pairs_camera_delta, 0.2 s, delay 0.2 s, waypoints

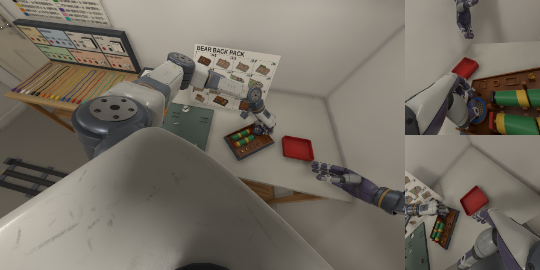R 418 129 486, -83 -13 54, 56 -20 81, 96, tips 15 -12 123, 21 106 124, 4 106 125, -13 107 122, -28 104 102. L 313 -13 705, 12 57 81, -82 -40 40, 0, tips 18 -37 106, 20 -53 108, 6 -45 62, -10 -43 56, -22 -42 51. Base. Head 47 60. Camera 632, 0 -49 -87

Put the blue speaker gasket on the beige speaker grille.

R: position x=+0 y=+1 z=+0 rotation rx=+0.1 ry=+0.2 rz=-0.2 thumb thumb_x=+0 thumb_y=+0 thumb_z=+0 index index_x=+0 index_y=+0 index_z=+0 ring ring_x=+0 ring_y=+0 ring_z=+0 little little_x=+0 little_y=+0 little_z=+0 | L: position x=+0 y=+0 z=+0 grip=+3 thumb thumb_x=+0 thumb_y=+4 thumb_z=+0 index index_x=+0 index_y=-4 index_z=+0 middle middle_x=+0 middle_y=+1 middle_z=+1 ring ring_x=+0 ring_y=+1 ring_z=+0 little little_x=+0 little_y=+0 little_z=+0 | base forward=+0 left=+0 turn_left=+0.1
